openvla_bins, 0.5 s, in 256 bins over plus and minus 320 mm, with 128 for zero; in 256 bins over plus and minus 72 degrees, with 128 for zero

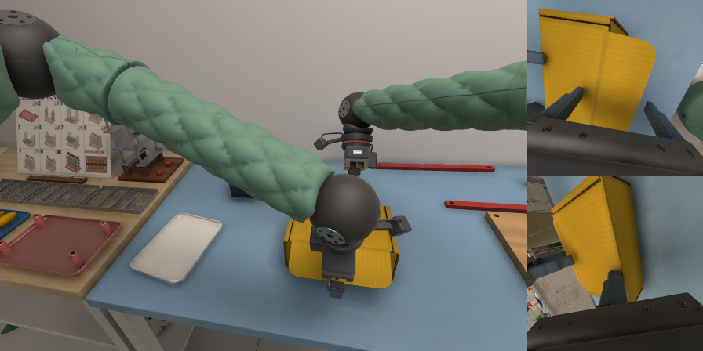R 206 59 638, -6 100 -2, 24 3 97, 0. L 137 159 519, 18 56 81, -18 83 -53, 108. Camera 1310, -9 -83 -55

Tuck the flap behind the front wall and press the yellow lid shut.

128 128 128 128 128 128 0 130 119 133 129 128 128 251
